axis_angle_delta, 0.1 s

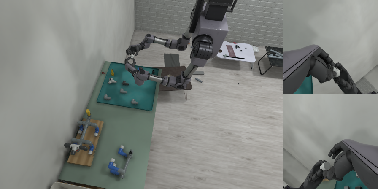R 536 -37 292, -1 100 0, 99 1 14, 48, tips 15 15 124, 23 78 125, 5 78 125, -11 40 66, -27 37 59. L 535 22 294, 3 -100 0, -99 -3 -14, 13, tips 15 -30 124, 21 -57 125, 5 -58 126, -12 -43 55, -28 -40 51. Base. Camera 301 1163 1428, 6 -57 -82, -99 -15 3

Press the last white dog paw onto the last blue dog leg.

right position: -0.3 1.2 -0.1; rotation: 0.52 -0.29 -0.80 1.9; gripper: 4.0; thumb: 0.0 0.4 0.0; index: 0.0 -0.5 0.0; middle: 0.0 -0.5 0.0; ring: 0.0 0.0 0.0; little: 0.0 0.0 0.0
left position: 0.0 0.0 0.0; gripper: 0.0; thumb: 0.1 -1.4 -0.4; index: -0.1 0.9 -0.3; middle: 0.0 0.6 -0.3; ring: 0.0 0.0 0.0; little: 0.0 0.0 0.0
